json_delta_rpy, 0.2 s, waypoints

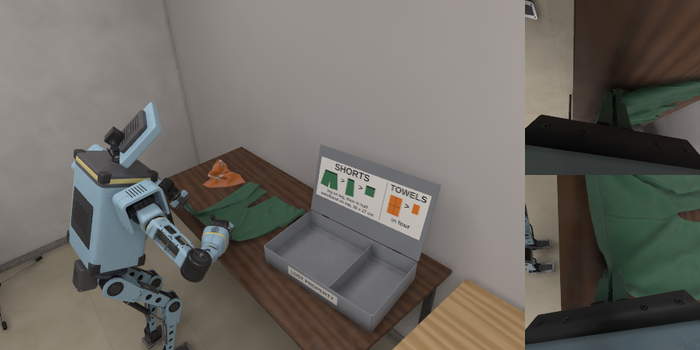R 395 -278 48, 35 48 -80, 92 0 40, 3. L 393 35 43, 34 -47 -81, 93 6 36, 4. Base. Camera -305 -1513 1267, 53 66 -53, 74 -66 -9

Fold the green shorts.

{"right": {"position": {"x": -9.4, "y": -0.9, "z": -4.4}, "rotation": {"roll": -0.3, "pitch": 1.2, "yaw": -0.1}, "grip": 0.00}, "left": {"position": {"x": -9.1, "y": -1.4, "z": -5.4}, "rotation": {"roll": 0.5, "pitch": 0.9, "yaw": -0.2}, "grip": 0.05}}
